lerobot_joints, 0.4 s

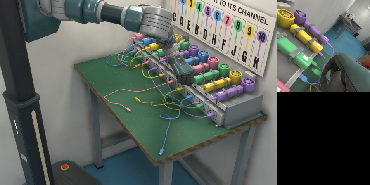R joints 84 74 -117 102 -129 88 -35, 410 -481 114, 3 -7 -100, -22 -97 6, 0, tips 17 39 107, 19 52 108, 6 46 62, -10 43 55, -22 42 51. Torso joints 797. Base. Camera -665 -1125 892, 64 54 -55, 65 -76 0
{"j1.pos": 83.9, "j2.pos": 73.5, "j3.pos": -117.4, "j4.pos": 102.4, "j5.pos": -129.0, "j6.pos": 88.2, "j7.pos": -35.2, "grip.pos": 0, "thumb_x.pos": 17.5, "thumb_y.pos": 39.2, "thumb_z.pos": 107.1, "index_x.pos": 18.9, "index_y.pos": 52.5, "index_z.pos": 108.4, "middle_x.pos": 6.4, "middle_y.pos": 45.7, "middle_z.pos": 62.5, "ring_x.pos": -10.1, "ring_y.pos": 43.2, "ring_z.pos": 55.5, "little_x.pos": -21.7, "little_y.pos": 42.0, "little_z.pos": 51.0, "t1.pos": 796.5, "forward.pos": 0.0, "left.pos": 0.0, "turn_left.pos": 0.0}

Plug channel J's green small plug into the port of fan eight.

{"j1.pos": 83.9, "j2.pos": 73.5, "j3.pos": -117.0, "j4.pos": 101.2, "j5.pos": -128.3, "j6.pos": 86.8, "j7.pos": -36.3, "grip.pos": 0, "thumb_x.pos": 18.8, "thumb_y.pos": 49.2, "thumb_z.pos": 101.0, "index_x.pos": 21.2, "index_y.pos": 42.4, "index_z.pos": 102.1, "middle_x.pos": 6.4, "middle_y.pos": 45.7, "middle_z.pos": 62.6, "ring_x.pos": -10.7, "ring_y.pos": 43.0, "ring_z.pos": 55.4, "little_x.pos": -21.3, "little_y.pos": 42.0, "little_z.pos": 51.2, "t1.pos": 796.5, "forward.pos": 0.1, "left.pos": -0.1, "turn_left.pos": 0.0}
